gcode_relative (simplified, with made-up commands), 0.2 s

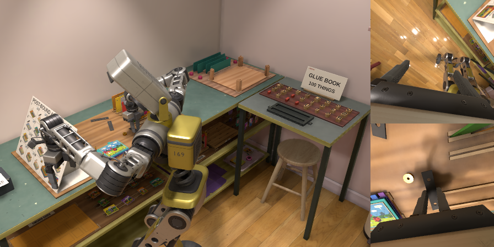R 319 -359 44, -8 4 -100, -48 -88 1, 22. L 271 378 329, 0 0 -100, 0 -100 0, 110. Base. Camera -422 1243 1185, 23 -81 -54, -96 -27 -1

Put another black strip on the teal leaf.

T1 G91 G1 X11.0 Y30.3 Z11.8 A-0.3 B-0.6 C0.0 S16.4
